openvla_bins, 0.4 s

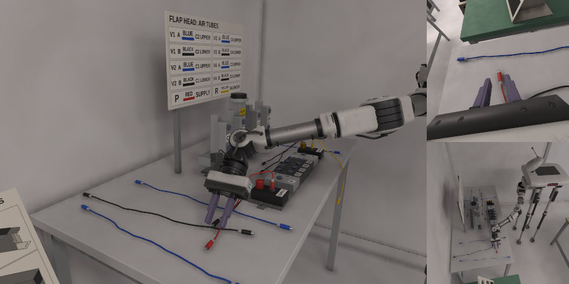R 6 194 730, -33 85 -41, -89 -14 44, 29. Base. Camera 1300, 1 -96 -28

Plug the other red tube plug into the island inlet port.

118 157 122 126 128 128 43 128 128 128
